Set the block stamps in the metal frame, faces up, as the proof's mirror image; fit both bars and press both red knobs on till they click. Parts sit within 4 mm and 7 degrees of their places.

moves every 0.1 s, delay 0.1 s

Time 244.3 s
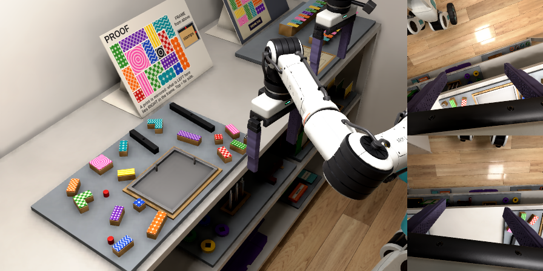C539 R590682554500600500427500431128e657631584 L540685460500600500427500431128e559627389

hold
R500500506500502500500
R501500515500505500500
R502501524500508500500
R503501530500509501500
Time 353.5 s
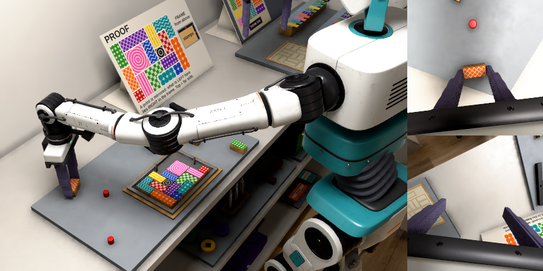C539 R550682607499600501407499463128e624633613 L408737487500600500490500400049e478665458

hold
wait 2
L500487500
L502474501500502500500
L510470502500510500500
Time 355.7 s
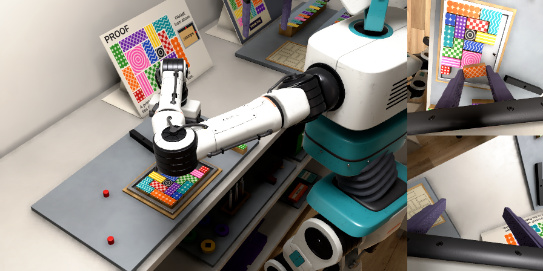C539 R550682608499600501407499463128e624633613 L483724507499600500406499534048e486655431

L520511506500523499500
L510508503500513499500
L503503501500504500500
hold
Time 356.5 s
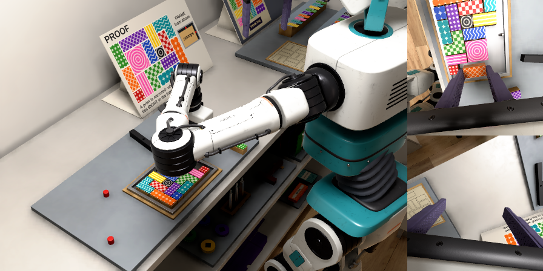C539 R550682607499600501407499463128e624633613 L490729509500600500419500559048e485658434

L500514500
L499512500501500500500
L500510499
L499506499
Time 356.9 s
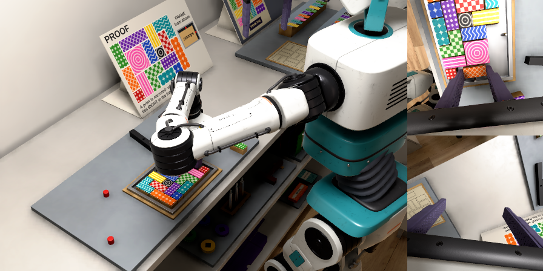C539 R550682608499600501407499463128e624633613 L490735509500600500419500559048e484658434

L499503500500500500510
L500501500500500500506
hold
hold
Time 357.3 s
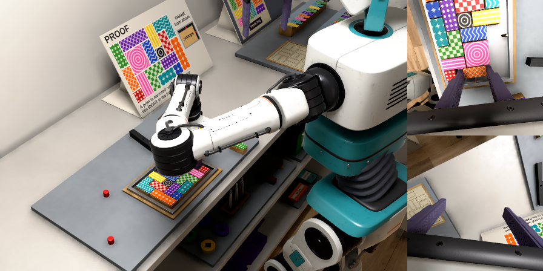C539 R550682608499600501407499463128e624633613 L490736509500600500419500559048e484658434

hold
hold
L500500500499500499500
L500499500497500496500
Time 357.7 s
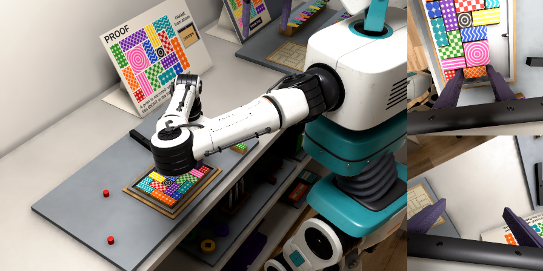C539 R550682607499600501407499463128e624633613 L490736509500600500419500559054e484658434

L500496500495500493500
L500495501495500492500
L500496500495500493500
L503498498496500496500
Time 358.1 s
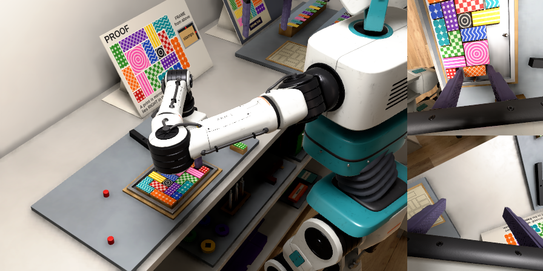C539 R550682608499600501407499463128e624633613 L490735509510599493420512558054e483660438

L505500496
L507500495
L507500495
L505500496
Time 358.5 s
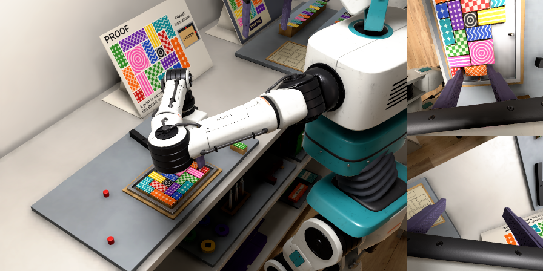C539 R550682607499600501407499463128e624633613 L492734507512599491420516558054e483661439

hold
L501500499
hold
hold
hold
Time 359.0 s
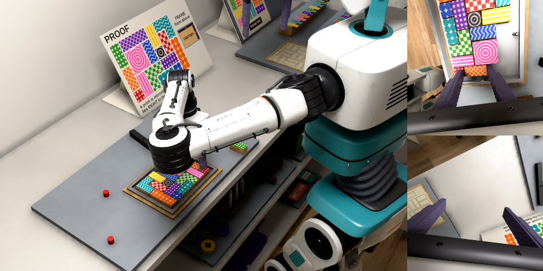C539 R550682608499600501407499463128e624633613 L493734506512599491420515558054e483660438

L498493502503500503500
L497485505506500507530
L497482514504498506500
L497484527502496503500
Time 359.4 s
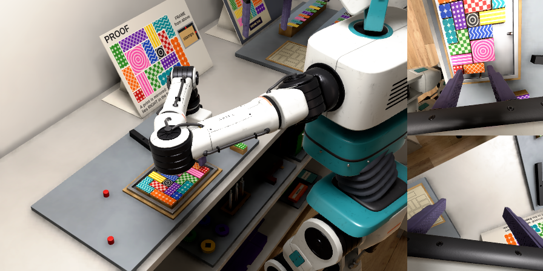C539 R550682607499600501407499463128e624633613 L492730508506600496419507558054e484658436

L495489541501495502500
L494495548501494502500
L494500549501494502500
L495504544502494502500
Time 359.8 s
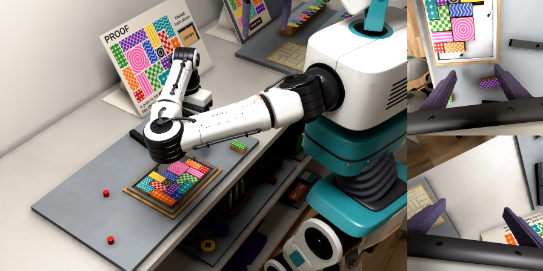C539 R550682608499600501407499463128e624633613 L490726526503600498414504551084e479665451

L496507535502495502500
L497508525501496502500
L498505513501497502500
L499502504
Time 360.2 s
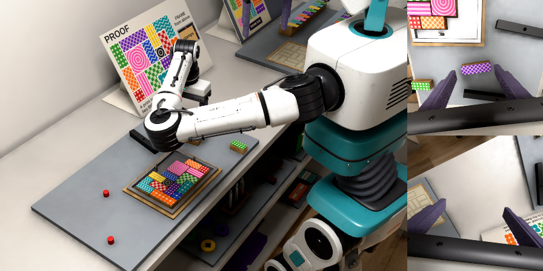C539 R550682608499600501407499463128e624633613 L489729540501600499411501545084e478670466

hold
L501500500
L501501500
L500508500
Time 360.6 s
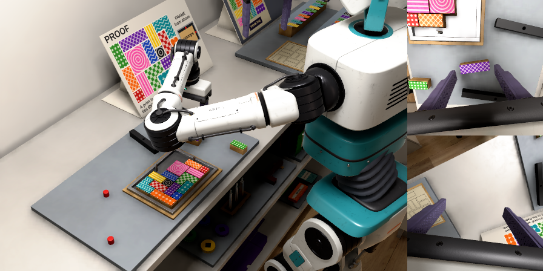C539 R550682607499600501407499463128e624633613 L489729541500600500410500544084e478670467

L499515500
L500518500
L500516500500500500478
L500510500
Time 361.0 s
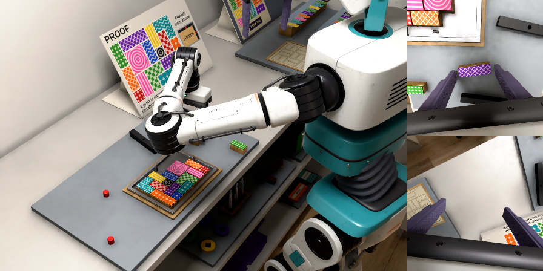C539 R550682607499600501407499463128e624633613 L489735541500600500410500545084e479672466

L500504500
hold
hold
hold
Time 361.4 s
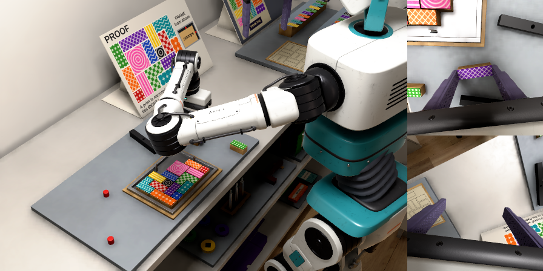C539 R550682608499600501407499463128e624633613 L489737541500600500410500545073e479673466

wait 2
L500486500
L499474499500499500500
L497474493500490500500
L494480487500479500500e498488487
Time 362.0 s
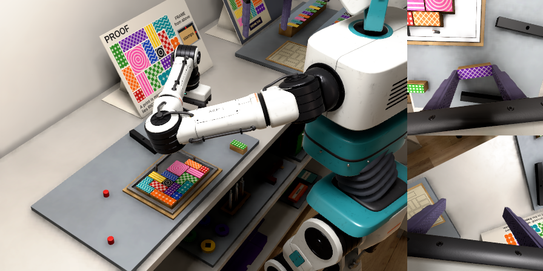C539 R550682608499600501407499463128e624633613 L489731541500600500410500544073e478671466

L490486479500472500500
L487490473500469500500
L486494470500468499500
L485498469500468499500
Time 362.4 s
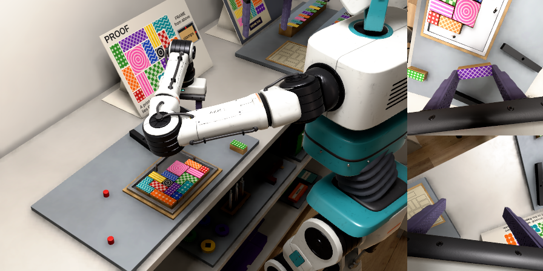C539 R550682608499600501407499463128e624633613 L485724532499600501400499505073e478666457

L485501468499468499500
L486502469499467500500
L487504472499467500500
L488506476500469500500
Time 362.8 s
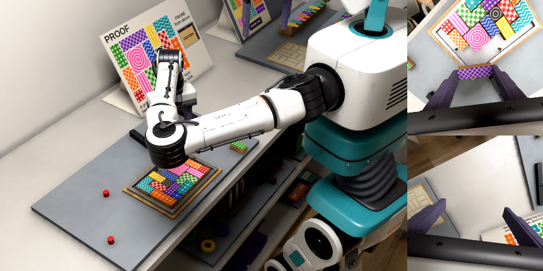C539 R550682607499600501407499463128e624633613 L478724518500600500410500456073e481662443

L490507481500472500500
L494507486500476500500
L497504493500486500500
hold
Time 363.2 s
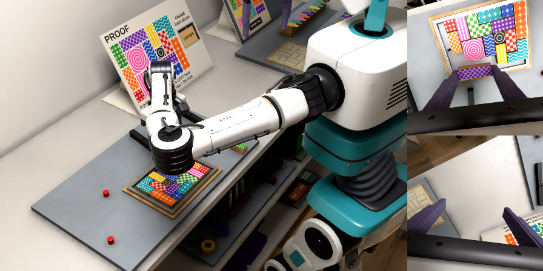C539 R550682607499600501407499463128e624633613 L473727509500600500438500422073e484658435

hold
L500504500500500500500
L500509500
L499513500
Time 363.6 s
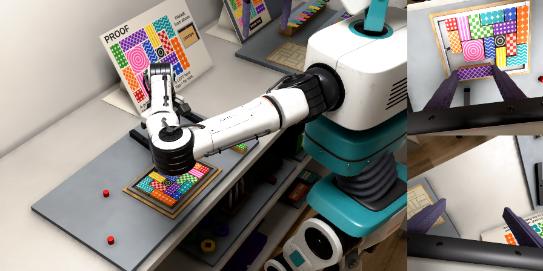C539 R550682608499600501407499463128e624633613 L473728509500600500441500419073e484658434

L500515499
L501513499
L502509499
L502506499
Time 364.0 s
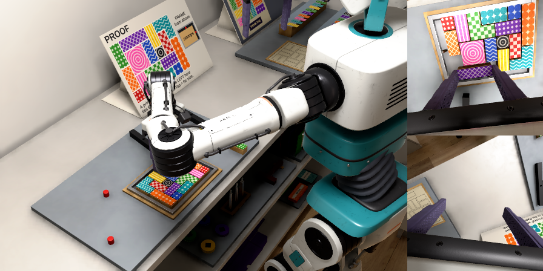C539 R550682608499600501407499463128e624633613 L473734508500600500441500419073e484659434

L501503499500499500510
L500501500500499500506
hold
L500500500
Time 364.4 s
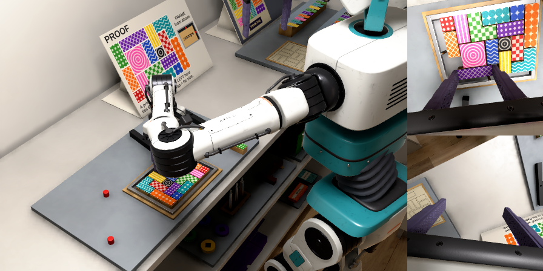C539 R550682607499600501407499463128e624633613 L474736508500600500441500419073e485659434

hold
hold
L500500500499500501500
L500497500495500503500
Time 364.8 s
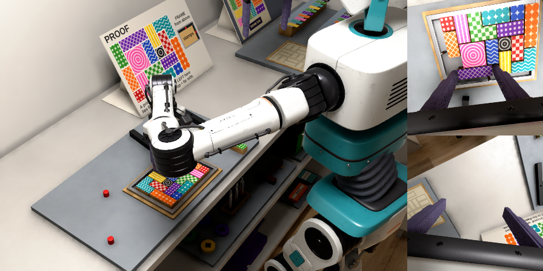C539 R550682607499600501407499463128e624633613 L474736508500600500441500419079e485659434

L500494500491500506500
L498495498
L496498495498500502500
L495500492
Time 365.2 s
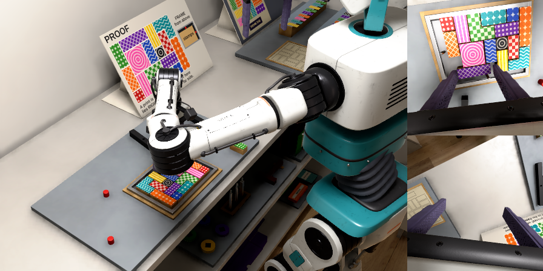C539 R550682608499600501407499463128e624633613 L473734508494599492442490419079e483662439

L496500493
L496500495
L497500497
hold
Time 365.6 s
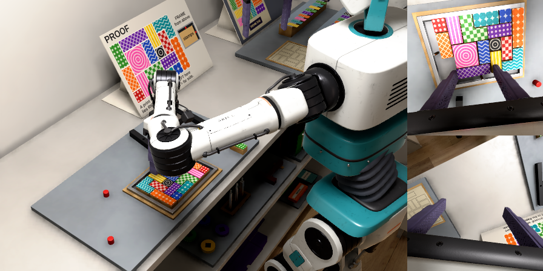C539 R550682608499600501407499463128e624633613 L471734505493599491442489419079e484660436

hold
hold
L501493501504501497500
L504486503507501494460
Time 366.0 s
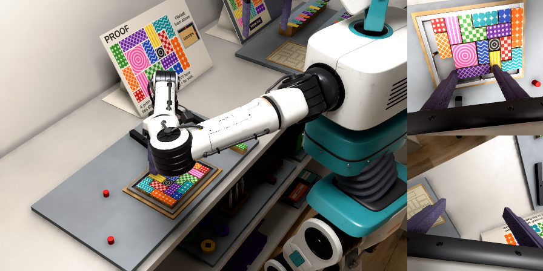C539 R550682608499600501407499463128e624633613 L471734505494600492441490419079e484660436

L511482505505500496460
L519481509502500499460
L529485514
L538491517500501499462
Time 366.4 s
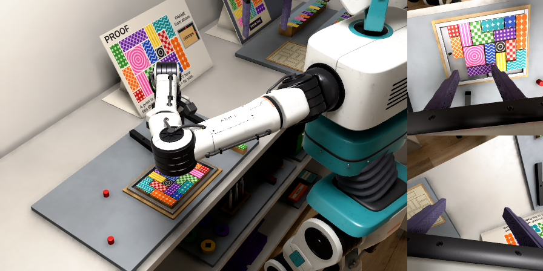C539 R550682608499600501407499463128e624633613 L478726508498600499441498419061e485657433

L542496518e492510519
L542499519e491511524
L542500519e491514529
L543500519500501499500e491514532
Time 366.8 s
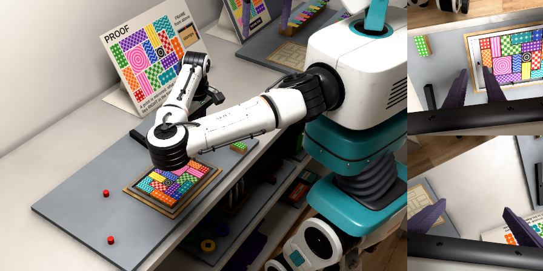C539 R550682607499600501407499463128e624633613 L496724516499600499440498420034e482662442

L543501519e492516535
L542501519501501499500
L539504518
L534507515
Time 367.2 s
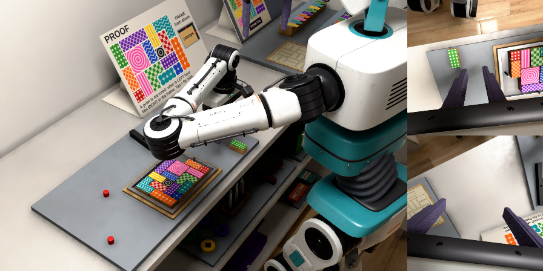C539 R550682608499600501407499463128e624633613 L515725524499600500439499421034e479669458

L527510512
L519511508
L510507504
hold
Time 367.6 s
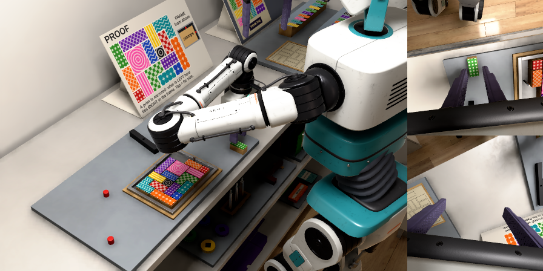C539 R550682608499600501407499463128e624633613 L526729529499600499439499421034e480675472

L500500500501501499500
hold
hold
L500508500500499500500
